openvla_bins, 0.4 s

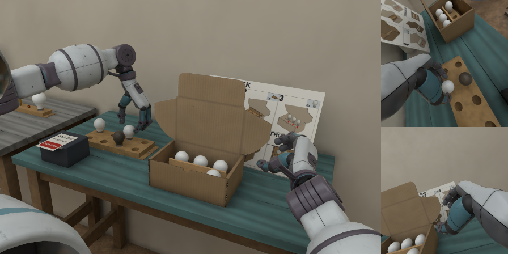R 216 69 874, -41 6 91, 70 -62 35, 60, tips 21 18 153, 30 98 155, 6 98 154. L -229 -13 1264, -34 82 46, -88 -45 16, 47, tips 21 -25 153, 33 -92 155, 9 -92 154. Base. Camera 561, 3 -92 -38

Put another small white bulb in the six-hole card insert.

128 128 128 128 128 128 128 128 128 128 128 128 128 128 128 128 128 141 134 128 128 128 102 128 128 128 128 128 128 128 128 128 128 128 128
